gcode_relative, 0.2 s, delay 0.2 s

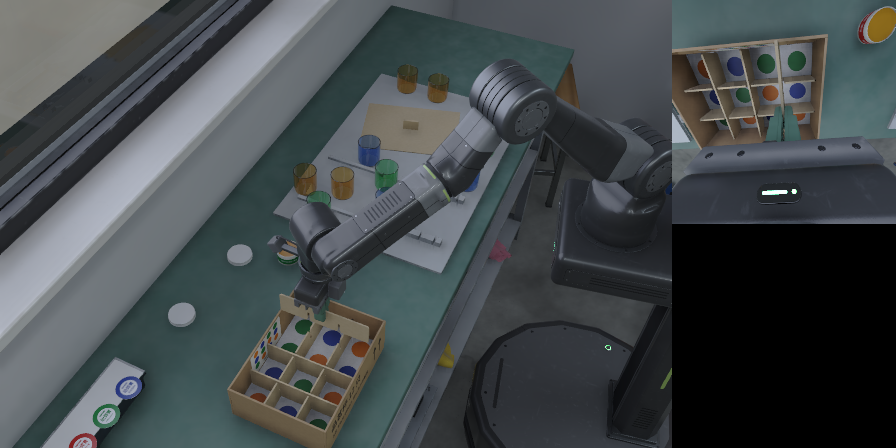R 582 401 953, 0 0 -100, -16 -99 0, 2. Base. Camera 311 1194 2066, 20 -66 -72, -96 -28 -1

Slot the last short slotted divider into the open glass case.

G91 G1 X-0.2 Y-0.1 Z-11.0 A0.0 B0.0 C0.0 S0.0
